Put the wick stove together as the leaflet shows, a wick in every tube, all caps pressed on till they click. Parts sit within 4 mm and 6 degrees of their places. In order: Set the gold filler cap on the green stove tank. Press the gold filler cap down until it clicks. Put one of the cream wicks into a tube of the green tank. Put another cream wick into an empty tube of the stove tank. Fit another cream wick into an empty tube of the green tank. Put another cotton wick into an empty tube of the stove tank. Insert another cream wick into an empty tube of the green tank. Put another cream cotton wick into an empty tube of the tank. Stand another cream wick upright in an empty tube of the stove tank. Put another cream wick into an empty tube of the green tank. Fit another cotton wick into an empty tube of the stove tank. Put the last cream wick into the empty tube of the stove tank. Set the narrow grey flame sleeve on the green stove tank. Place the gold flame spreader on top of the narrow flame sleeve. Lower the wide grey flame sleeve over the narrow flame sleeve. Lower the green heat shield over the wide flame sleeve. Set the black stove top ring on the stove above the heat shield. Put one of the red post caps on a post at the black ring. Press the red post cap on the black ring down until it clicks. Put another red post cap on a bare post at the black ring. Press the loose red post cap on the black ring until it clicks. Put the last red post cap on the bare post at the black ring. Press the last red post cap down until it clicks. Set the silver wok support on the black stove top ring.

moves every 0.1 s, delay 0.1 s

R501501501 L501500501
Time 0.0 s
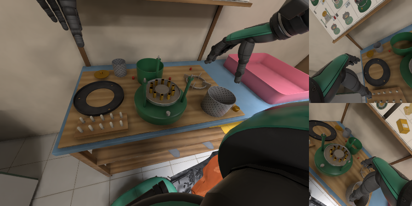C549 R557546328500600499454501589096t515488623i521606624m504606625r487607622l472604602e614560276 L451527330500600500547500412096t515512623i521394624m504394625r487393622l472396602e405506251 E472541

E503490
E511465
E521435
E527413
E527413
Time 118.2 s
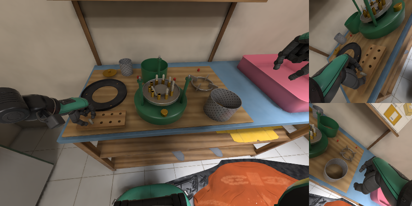C549 R596546324500600498488502599020t515522625i515571626m507543574r490540566l479539559e620560251 L433594311500600500459500409010t515471624i515435625m506456574r490460566l478461560e371535223 E494540

R456500509498482499500t500505500i500495500e514461495 L504463500500514500500
R452500510498480500500t500503499i500495499e510460502 L508462500500518500500
R454500510499480500500t501508498i501491497m500500498r500500498l500500498e506462506 L511465501500520500500
R462501508499482500500t500502500i500500499m499500500r500500501l501500500e501476511 L514472500499518500500
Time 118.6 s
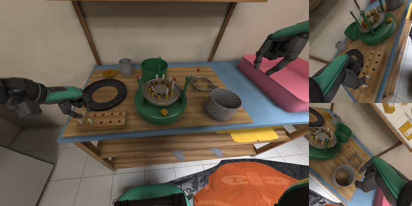C549 R579545327504600496464505593010t515528624i515563625m507543574r490540566l479539559e625544251 L435580311499600501443500418010t515471624i515435625m506456574r490460566l478461560e371533224 E494540

R469501507499484500500r500500501l500500501e493496523 L515478500499516500500
R469500507499483501500m500500501r500500501l500500501e486514534 L519483499499516500500
R465501508498481500500i499502501e480518541 L525489499500518500500e502493521
R463502508498480499500e476517543 L529496498499519500500e504493523
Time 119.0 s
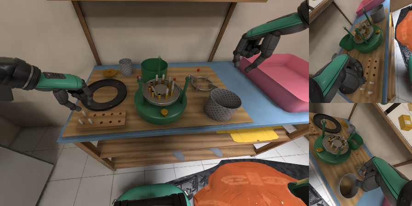C549 R565546329505600495443507582009t515529624i516564625m506543574r490540566l478539560e620546263 L441571310499600500425499434010t515471624i515435625m506456574r490460566l478461560e372531231 E494540

R462501508498480499500 L531505498499520500500
R463502508498480499500 L528515498499519499500
R463501507498479499500 L522525498500519499500
R464502507498479499500e474501530 L514529499500517499500
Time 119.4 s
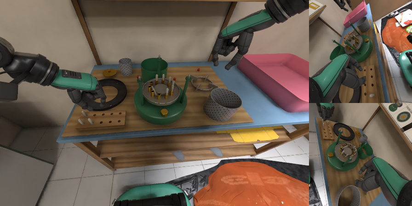C549 R549546332509599494423510563010t515529625i515565625m507543574r490540566l478539560e609550278 L453574309499600499410499457010t515471624i515435625m506456574r490460566l478461560e374530241 E494540

R464502507499479499500e477494525 L507527500500513500500
R464503508499480499500e476493524 L503519500500508500500
R464503507498480499500e473495524 L501510501
R464504507498479499500e473492523
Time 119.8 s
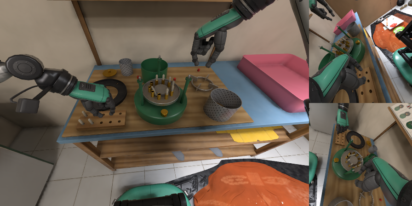C549 R534547334513599495408513538010t515529625i515564625m507543574r490540566l478539560e599548289 L455584309499600500404499472010t515471624i515435625m506456574r490460566l478461560e375532244 E494540

R463503507498479499500e473490521
R463505508498480500500e470492520
R462507508498480500500
R462510508499480499500
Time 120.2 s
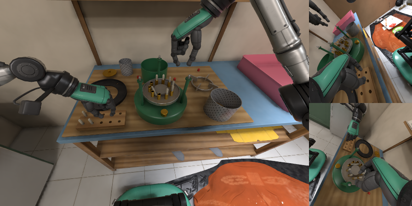C549 R519548337515599496402516510010t515529625i515564625m507543574r490540566l478539560e587545297 L455584309499600500404499472010t515471624i515435625m506456574r490460566l478461560e375532244 E494540

R462515507499479499500
R464522507498480499500
R467531507498480499500 L501500500
R474539506499481499500
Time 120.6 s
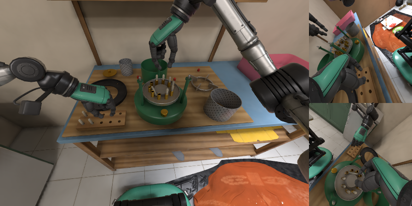C549 R504555339518598498403518481010t515529625i515564625m507543574r490540566l478539560e572545302 L455584309499600500404499472010t515471624i515435625m506456574r490460566l478461560e375532244 E494540

R485545504499483500500
R494544502499487500500
R500535501499493500500
R501523500
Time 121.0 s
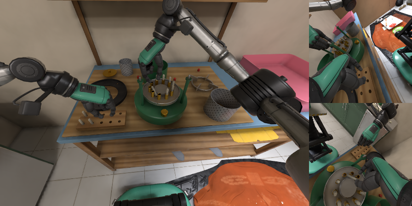C549 R498572340519598500410518460010t515529625i515564625m507543574r490540566l478539560e567551302 L455584309499600500404499472010t515471624i515435625m506456574r490460566l478461560e375532244 E494540

R501512500
hold
R501501501
hold
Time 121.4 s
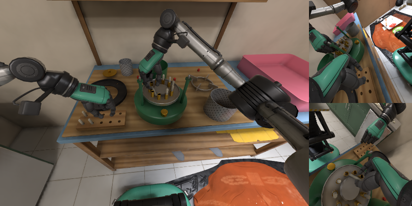C549 R498576340519598500410518460010t515529625i515564625m507543574r490540566l478539560e568553301 L455584309499600500404499472010t515471624i515435625m506456574r490460566l478461560e375532244 E494540

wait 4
R502500502
R502501502
hold
hold
